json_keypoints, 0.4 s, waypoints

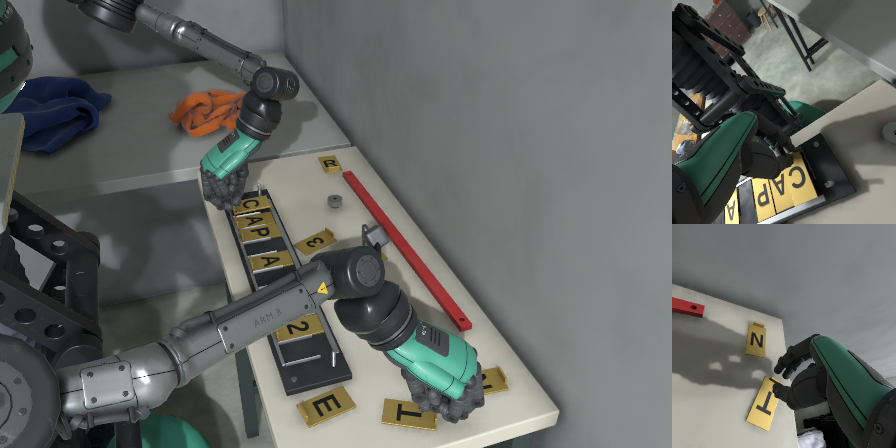R 486 -334 27, 1 -1 -100, 88 -47 2, 11, tips 15 34 124, 24 60 125, 6 60 125, -10 40 66, -21 39 60. L 340 165 36, 9 0 -100, 100 2 9, 0, tips 15 -41 124, 24 -54 126, 6 -55 125, -10 -43 56, -22 -42 51. Camera 228 -741 608, 26 78 -57, 95 -32 0
{"right": {"points": [484.3, -332.9, 147.5, 472.3, -326.2, 27.2, 499.8, -340.9, 27.7], "thumb": [15.2, 33.7, 124.0], "index": [24.2, 59.8, 125.4], "middle": [6.5, 60.0, 125.1], "ring": [-9.8, 40.5, 65.9], "little": [-21.5, 38.9, 59.5]}, "left": {"points": [329.0, 164.3, 155.4, 349.7, 164.9, 36.8, 329.8, 164.4, 35.0], "thumb": [15.0, -41.3, 124.1], "index": [24.0, -54.0, 125.6], "middle": [5.8, -54.8, 124.9], "ring": [-10.0, -43.3, 55.9], "little": [-21.7, -41.6, 51.0]}}

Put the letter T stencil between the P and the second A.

{"right": {"points": [484.2, -332.9, 135.5, 471.8, -326.0, 15.2, 500.3, -341.2, 15.7], "thumb": [15.1, 33.8, 124.0], "ring": [-9.8, 40.5, 65.5], "little": [-21.3, 38.9, 59.6]}, "left": {"points": [338.1, 165.0, 149.9, 349.8, 164.9, 30.0, 329.8, 164.3, 29.7], "thumb": [17.1, -57.0, 118.2], "index": [22.0, -45.4, 122.4], "middle": [5.3, -47.9, 122.2], "ring": [-10.2, -43.6, 55.6], "little": [-21.0, -40.7, 51.7]}}
